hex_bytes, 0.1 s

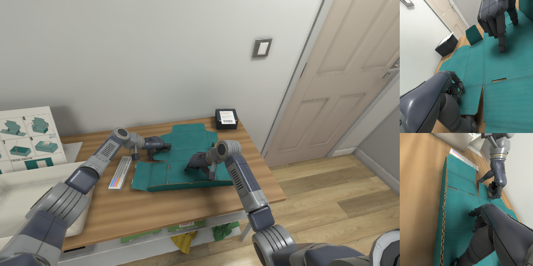R -9 646 407, 0 100 0, -92 0 39, 75, tips 15 -14 121, 15 108 123, 6 44 74, -10 40 66, -22 39 60. L -193 654 519, 14 99 8, -85 16 -50, 29, tips 16 -17 107, 16 -78 107, 6 -44 75, -10 -40 66, -21 -39 60. Base. Camera 658, 0 69 72, 100 0 0

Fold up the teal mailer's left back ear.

80080080080080080061280080080080080080080080080080080080080080080081B7B17868A57FE820B22800800800800800800800800800800800800800800800800800800
